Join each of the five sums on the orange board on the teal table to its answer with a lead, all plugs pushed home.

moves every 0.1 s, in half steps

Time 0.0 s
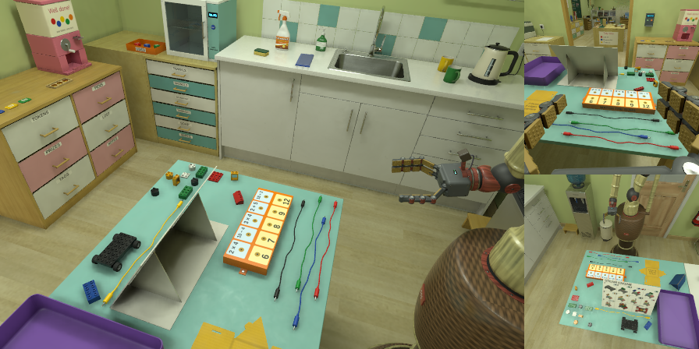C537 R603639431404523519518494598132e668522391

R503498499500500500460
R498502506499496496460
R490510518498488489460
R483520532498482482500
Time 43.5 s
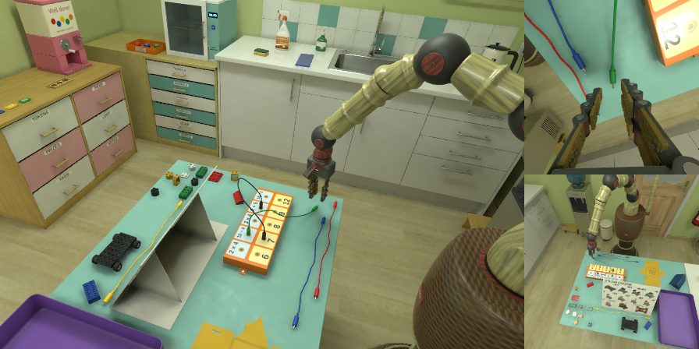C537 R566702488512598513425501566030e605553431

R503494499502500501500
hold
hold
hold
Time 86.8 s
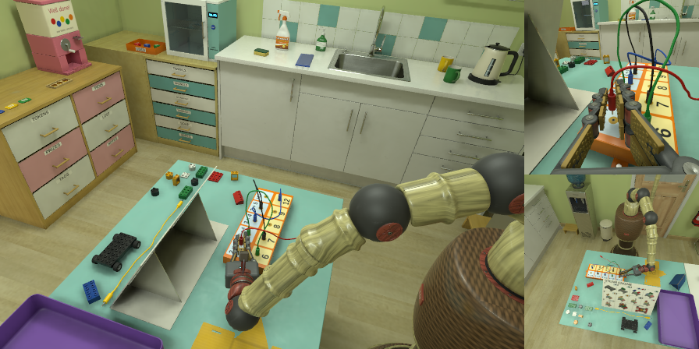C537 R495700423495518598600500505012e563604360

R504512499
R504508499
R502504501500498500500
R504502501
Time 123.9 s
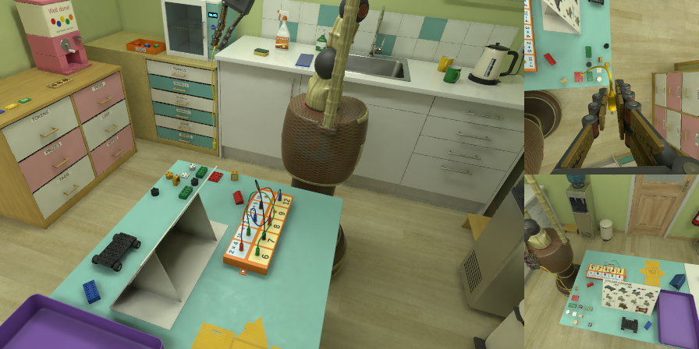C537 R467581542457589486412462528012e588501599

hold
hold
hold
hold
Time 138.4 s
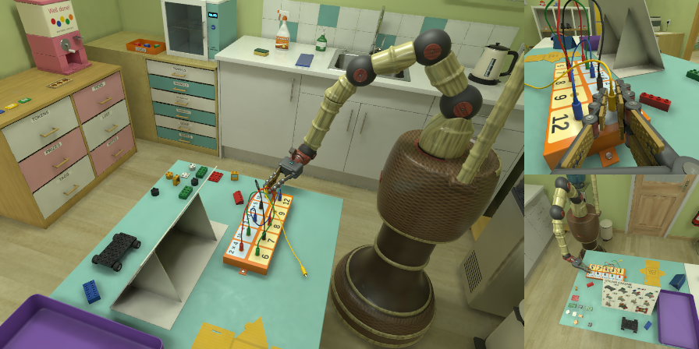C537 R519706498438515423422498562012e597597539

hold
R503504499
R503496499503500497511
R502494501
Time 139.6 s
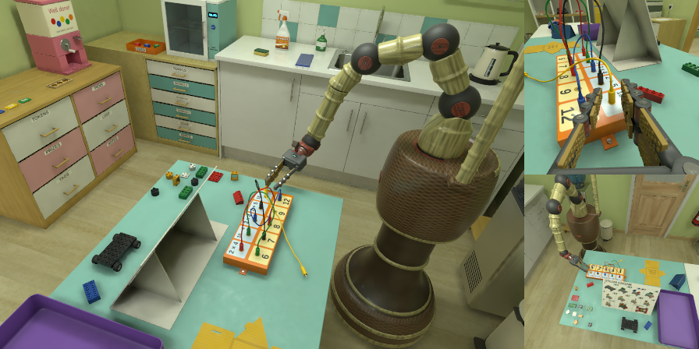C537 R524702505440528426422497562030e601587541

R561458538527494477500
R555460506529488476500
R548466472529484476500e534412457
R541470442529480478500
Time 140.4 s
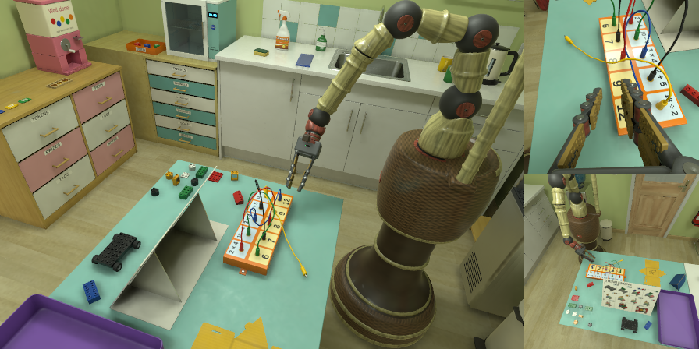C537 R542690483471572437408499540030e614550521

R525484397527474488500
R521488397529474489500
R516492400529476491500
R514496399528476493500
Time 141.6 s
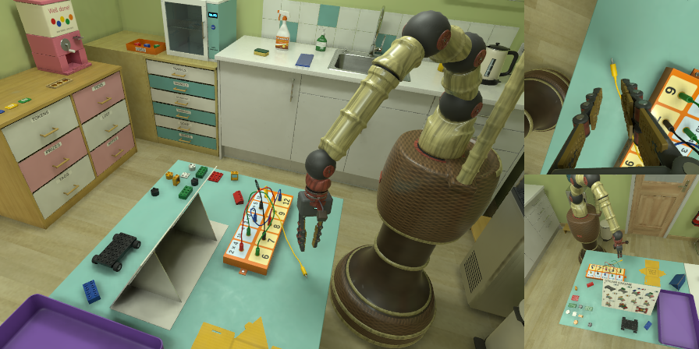C537 R547694417502600493401500485030e607547464

R501510435520478505500
R500502464511460504500
R501498490502436501500
R501494503497414501500
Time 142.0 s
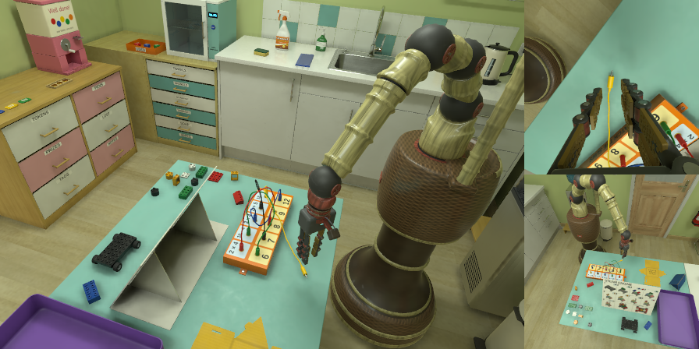C537 R546695410500600500414501450030e607552455

R502496505497398501500
R504496501500392500500
R503498499500392500500
R502498501500392500500
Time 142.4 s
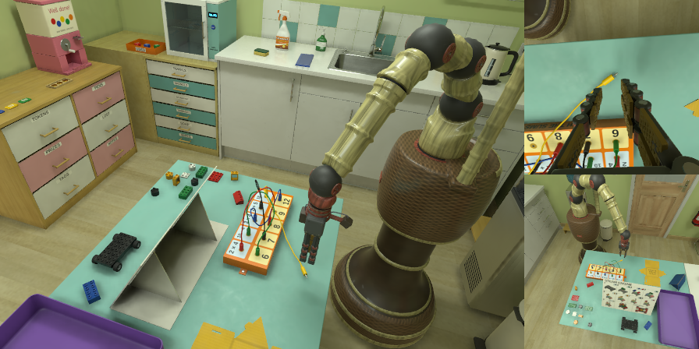C537 R546695410500600500477500403030e607552455

R503496503500390500500
R503494503500390500500
R504496501500390500500
R502498501500392500500
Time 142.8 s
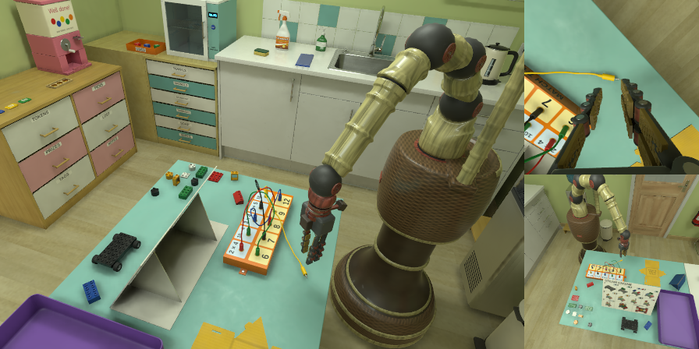C537 R547695410500600500557500418030e607552455

R502496501500392500500
R502496501500390500500
R504496501500392500500
R503496503500406500500
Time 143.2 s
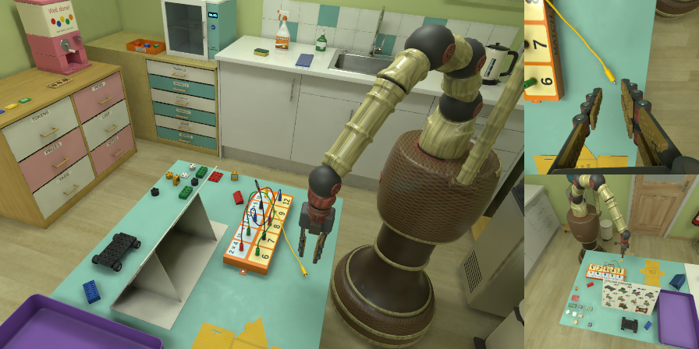C537 R547695410501600500599500484030e607552455

R501498503497424501500
R501510503489448501500
R502520505482470498500
R502526507476480496500
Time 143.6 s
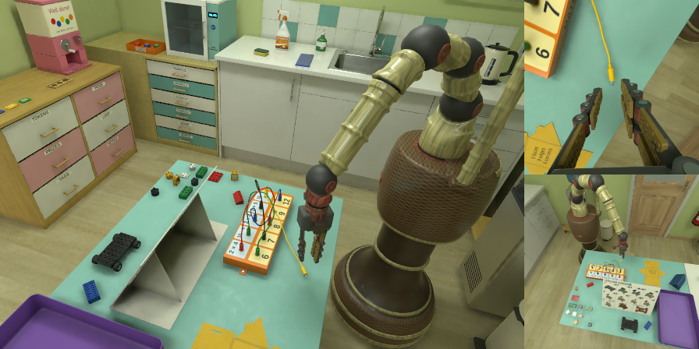C537 R546699411502600491598499519030e606553458

R501524504476484496500
R501514504486490497500
hold
hold
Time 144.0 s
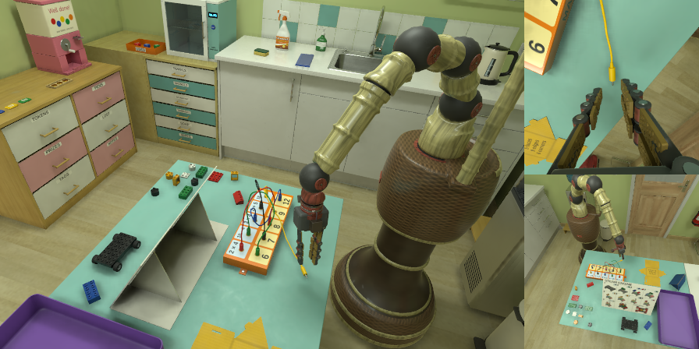C537 R546702411505598483597500526030e603555461

hold
hold
hold
R500496500
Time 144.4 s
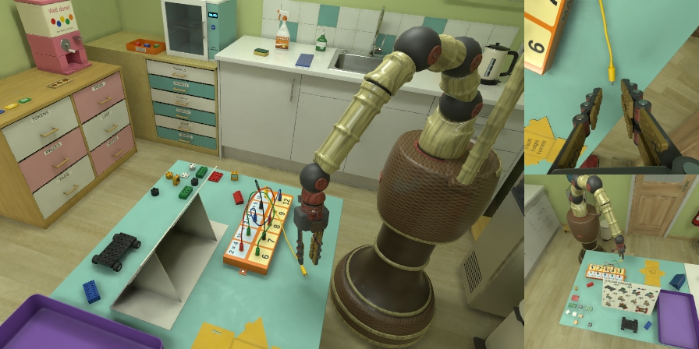C537 R546702411505598483597500525030e603555461

R499498497
hold
hold
hold
hold
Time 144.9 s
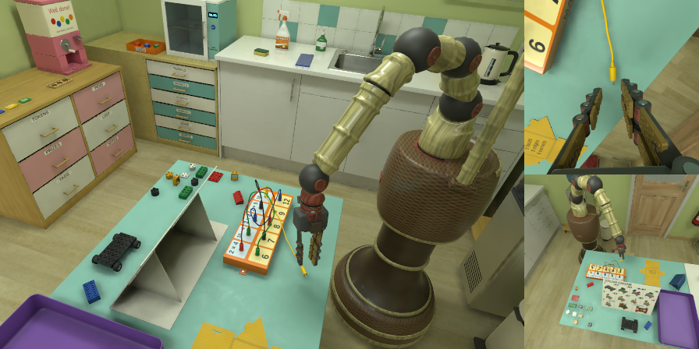C537 R546702411505598483597500525030e603555461

R499524521499500502494
R496554537499498502500
R497566533
R499556516
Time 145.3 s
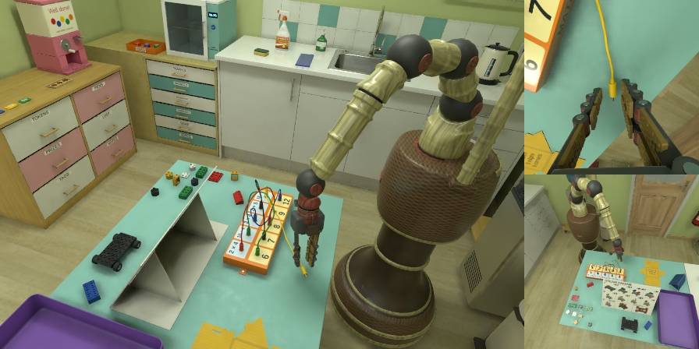C537 R545712416505598482596500526030e599561462

R502536505
R506518502
R504504501
hold
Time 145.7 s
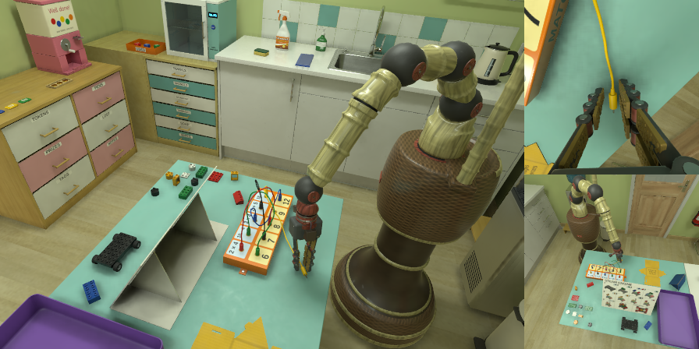C537 R545717416504598483596500526024e597565461

hold
R504502501500500500476
hold
hold
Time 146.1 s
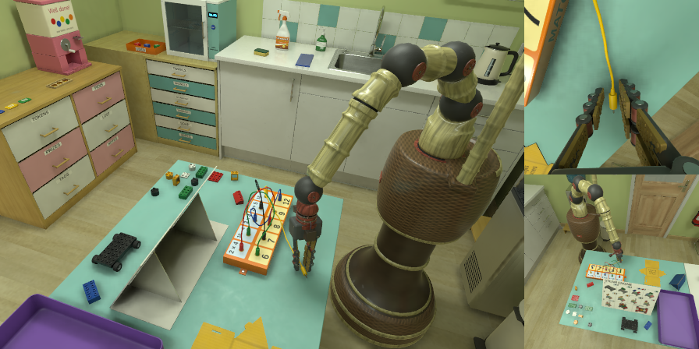C537 R545717416505598483596500526024e597565461

hold
hold
hold
hold
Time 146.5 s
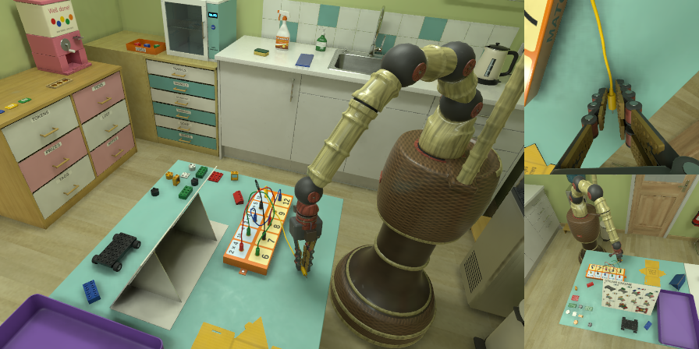C537 R545717416505598483596500526013e597566461

hold
hold
hold
hold
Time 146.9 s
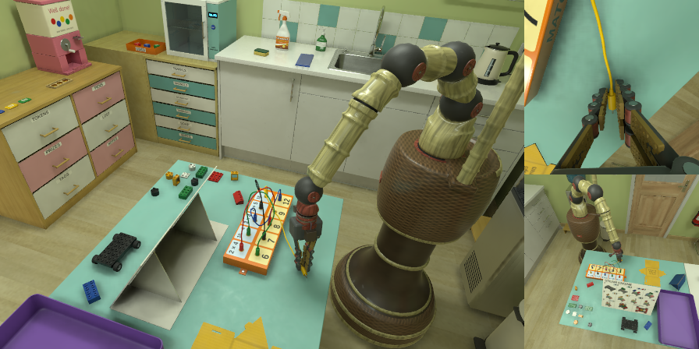C537 R545717416505598483596500526012e597566461

hold
R500484506506500502500
R497466514515498505500
R496452524525494508500
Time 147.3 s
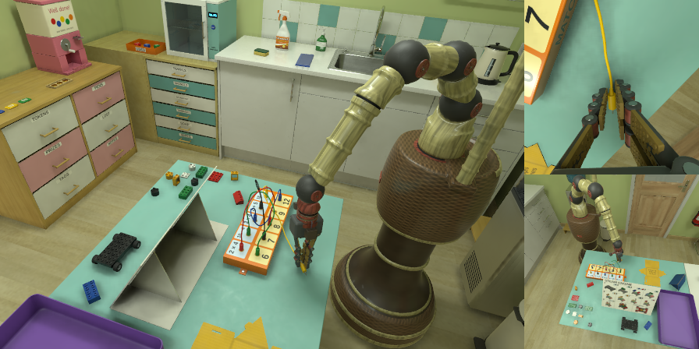C537 R544715418503599488596500527012e599563460

R495450534531492509500
R493452540535490510500
R489458543536488512500
R487462544535488514500
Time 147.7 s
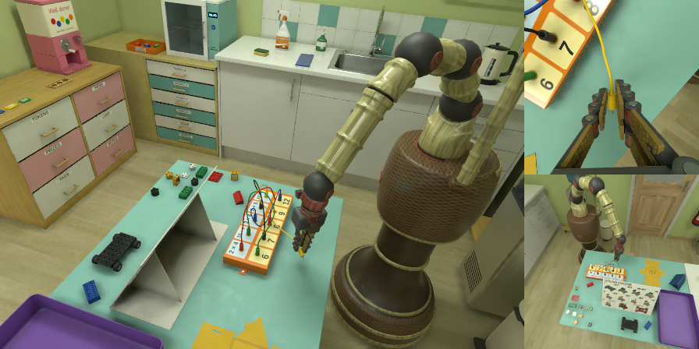C537 R542706426496599511594500534012e603557457

R489464545535488514500
R491466545535486514500
R493470544535486514500
R491474544535486516500
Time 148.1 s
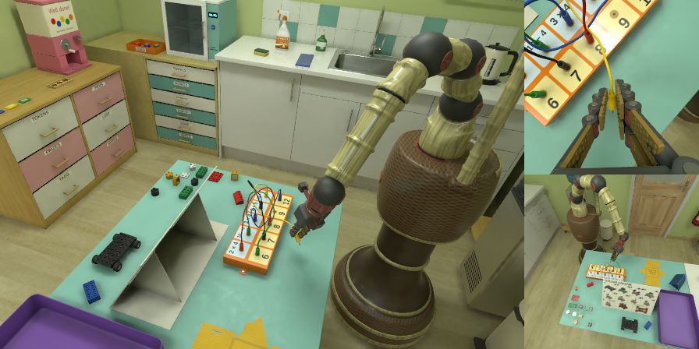C537 R540699435484593534590500543012e607556454

R489476543532486517500
R491478544531486519500
R493482544531486519500
R493486544531484519500
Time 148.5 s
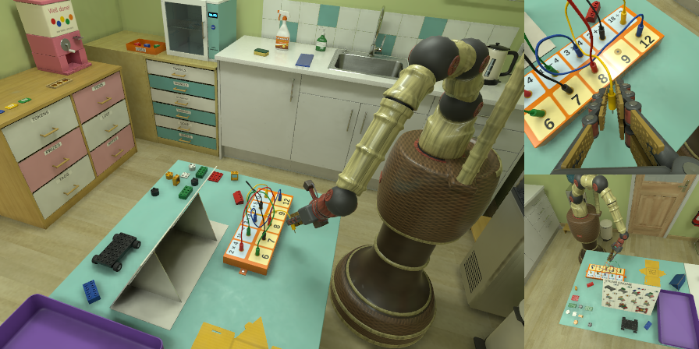C537 R537695445466577553584500554012e610558451

R493490546529484521500
R493492546528484522500
R493494544528484522500
R493496544528484522500
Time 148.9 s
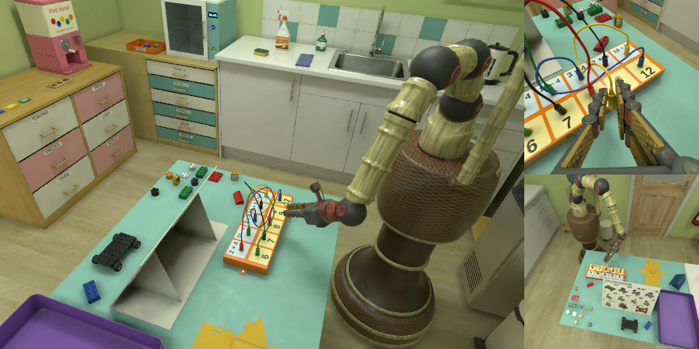C537 R535695454451561562578500562012e611563448

R491498545528484522500
R488500547528484524500
R486502546525486526500
R481506542524488527500
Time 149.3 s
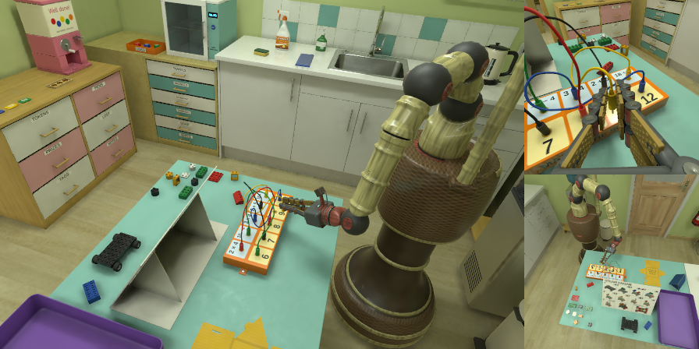C537 R532696464433536565570500572012e610572447

R476512540524490527500
R476516532520492522500
R481516523513496513500
R491508514506498506500
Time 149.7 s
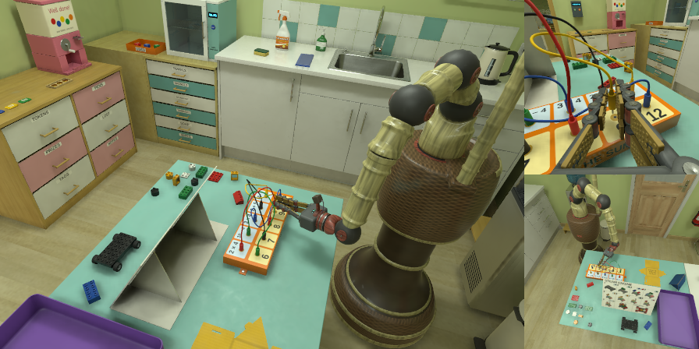C537 R526700470427519566567500574012e605587447

hold
R504496501499500502500
hold
hold
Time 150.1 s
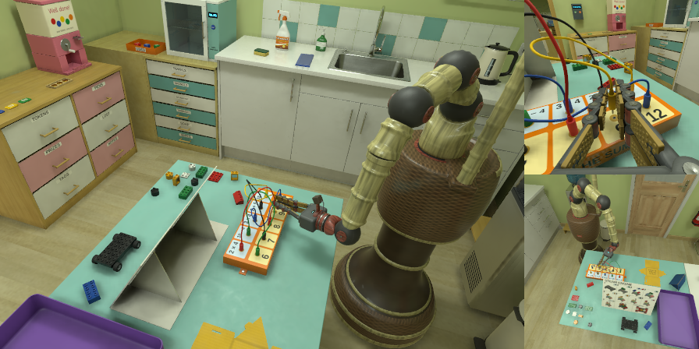C537 R527700470427518566567500575012e604588447

R501504503
R503510503499500502500
R503510503
R502506501
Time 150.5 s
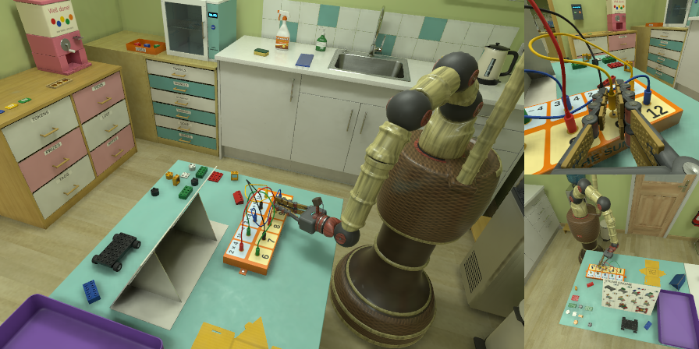C537 R527702471427517566567501575012e604591447

R502504501
R504504501
R504508501
R501510503
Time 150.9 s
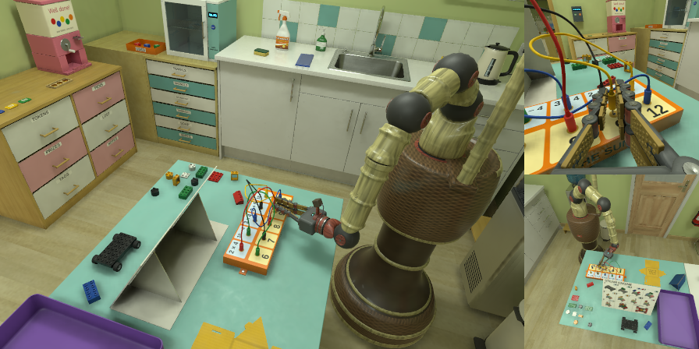C537 R527703471426516566567501574012e604592447

R501512503
hold
hold
R501502503
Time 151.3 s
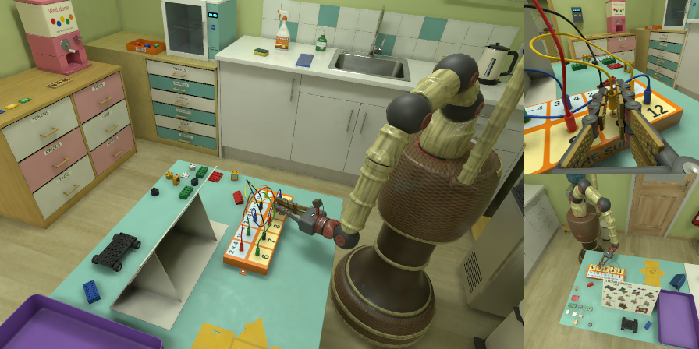C537 R527703471427515566567501574012e604593446

R503492503
R503492503495500496500
R506492502497500497500
R506496502
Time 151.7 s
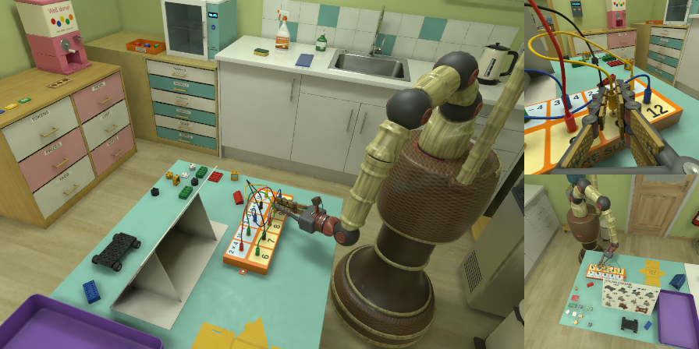C537 R527702471427519565567501574012e604590447

R504498501
R502502501
R502502501
R502506501
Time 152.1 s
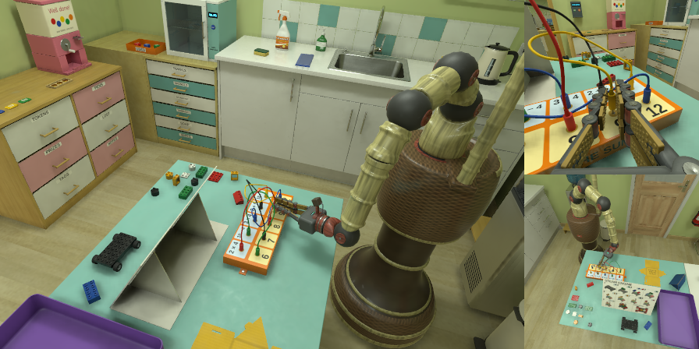C537 R527703471427518566567500574012e604591447

R502508501498500499500
hold
R502502501
hold
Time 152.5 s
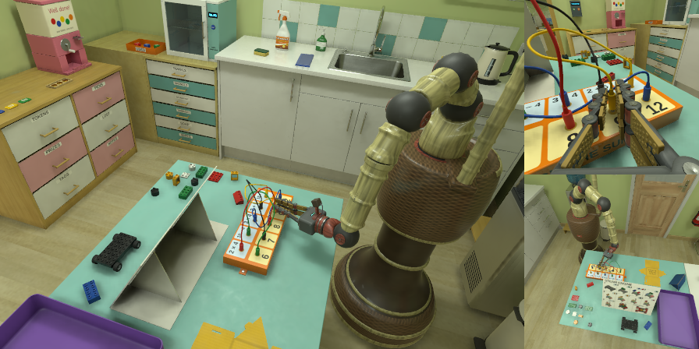C537 R527704471427519566567500574012e604592447

hold
R502502501
R504508501
R504510501
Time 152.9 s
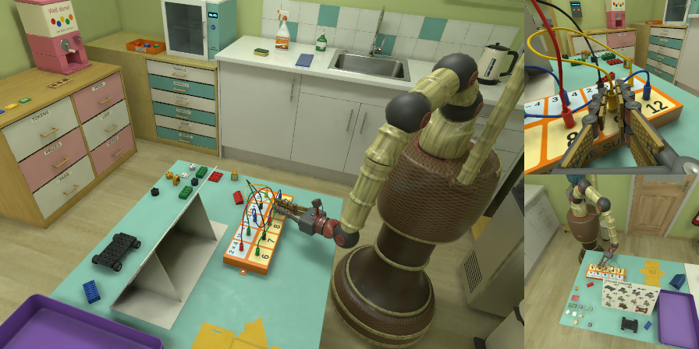C537 R527705471427518566567501574012e604592447

R504514501
R504516501
R504518501
R504514501
